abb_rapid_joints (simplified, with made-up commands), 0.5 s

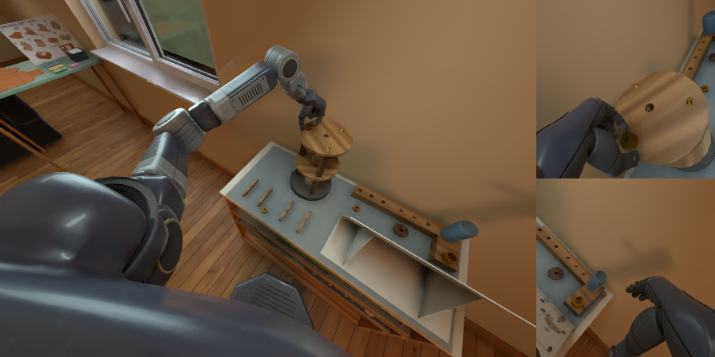R joints 86 57 -37 83 61 -95 -30, 392 -572 301, 0 0 -100, 100 0 0, 96, tips 15 -12 123, 21 106 124, 4 106 125, -13 107 122, -28 104 102. L joints 28 79 -65 70 74 -72 -7, 625 95 321, 0 0 -100, -74 68 0, 22, tips 15 -22 124, 15 -73 125, 7 -44 74, -10 -42 65, -22 -39 60. Torso joints 654. Base. Head 23 55. Camera 100 27 724, 53 23 -82, 39 -92 0
T_ROB_R: MoveAbsJ [85.9,57.2,-37.0,82.5,60.9,-95.4,-29.8], v10, fine, tool0;
T_ROB_R: g_MoveTo 96.0;
T_ROB_R: Set_thumb [15.0,-12.0,123.1];
T_ROB_R: Set_index [21.1,105.7,124.2];
T_ROB_R: Set_middle [4.0,106.3,125.3];
T_ROB_R: Set_ring [-12.5,106.7,121.6];
T_ROB_R: Set_little [-28.1,104.4,102.2];
T_ROB_L: MoveAbsJ [28.1,78.7,-65.1,69.5,74.1,-71.7,-7.0], v10, fine, tool0;
T_ROB_L: g_MoveTo 21.9;
T_ROB_L: Set_thumb [15.1,-21.6,124.2];
T_ROB_L: Set_index [14.6,-73.5,125.3];
T_ROB_L: Set_middle [6.7,-43.6,73.7];
T_ROB_L: Set_ring [-9.8,-41.6,64.6];
T_ROB_L: Set_little [-21.6,-39.2,59.7];
Set_torso [653.7];
Set_base [0.0,0.0,0.0];
Set_head [23.1,54.9];

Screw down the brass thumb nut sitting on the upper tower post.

T_ROB_L: MoveAbsJ [26.9,82.3,-64.5,69.2,76.0,-73.6,-5.0], v40, fine, tool0;
T_ROB_L: g_MoveTo 23.2;
T_ROB_L: Set_thumb [15.3,-21.1,124.2];
T_ROB_L: Set_index [14.7,-73.9,125.2];
T_ROB_L: Set_middle [6.6,-43.6,73.6];
T_ROB_L: Set_ring [-9.8,-40.7,65.4];
T_ROB_L: Set_little [-21.4,-39.3,59.8];
Set_base [-0.1,-0.1,0.0];
